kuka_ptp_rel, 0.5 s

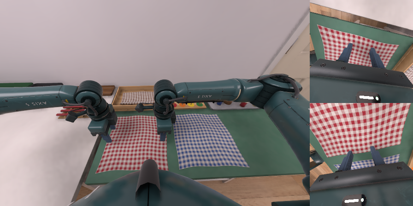R joints 88 25 -91 116 -93 90 0, 359 -44 45, 1 -1 -100, 100 0 1, 51. L joints 95 50 -100 126 -91 84 -15, 362 172 46, 1 1 -100, 100 -1 1, 51. Torso joints 275. Base. Camera 113 -4 430, 75 -3 -66, -4 -100 0

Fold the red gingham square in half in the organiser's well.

R: PTP_REL {A1 -0.38, A2 -0.02, A3 -0.12, A4 -0.09, A5 0.19, A6 -0.14, A7 -0.03}
L: PTP_REL {A1 -0.31, A2 -0.07, A3 -0.21, A4 0.16, A5 -0.02, A6 -0.11, A7 0.22}
